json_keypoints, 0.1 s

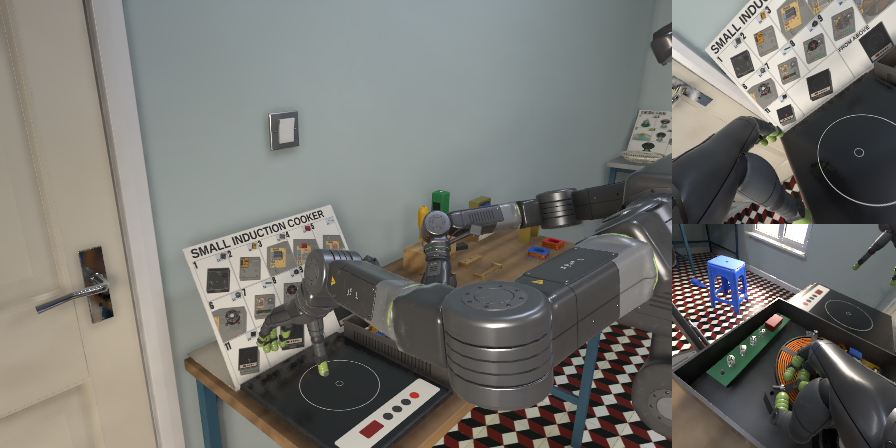R 421 33 45, -37 -11 -92, -28 96 0, 7, tips 17 31 106, 18 63 108, 6 44 74, -10 40 66, -21 39 59. L 453 471 134, 0 0 -100, -100 -1 0, 96, tips 15 12 123, 21 -106 124, 4 -106 125, -13 -107 122, -28 -104 102. Base. Camera -135 940 627, 69 -65 -32, -69 -72 -2
{"right": {"points": [466.1, 46.4, 155.7, 425.0, 19.8, 45.3, 417.5, 45.6, 45.2], "thumb": [17.2, 31.3, 106.0], "index": [18.1, 62.8, 107.7], "middle": [6.4, 43.7, 74.1], "ring": [-9.9, 39.9, 65.8], "little": [-21.3, 38.7, 59.3]}, "left": {"points": [452.9, 470.6, 253.5, 395.5, 470.1, 133.3, 511.5, 471.0, 133.8], "thumb": [15.1, 12.0, 123.1], "index": [21.1, -105.7, 124.2], "middle": [4.0, -106.2, 125.3], "ring": [-12.5, -106.9, 121.5], "little": [-28.1, -104.4, 102.2]}, "base": [0.0, 0.0, 0.000]}

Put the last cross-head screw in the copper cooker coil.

{"right": {"points": [466.0, 46.5, 155.8, 424.0, 23.2, 45.3, 418.4, 42.4, 45.3], "thumb": [17.2, 36.3, 105.9], "index": [18.1, 57.8, 107.7], "middle": [6.5, 43.5, 74.0], "ring": [-10.0, 40.7, 65.4], "little": [-21.0, 38.6, 59.1]}, "left": {"points": [452.6, 470.7, 253.6, 395.3, 470.2, 133.2, 511.3, 471.1, 133.9]}}
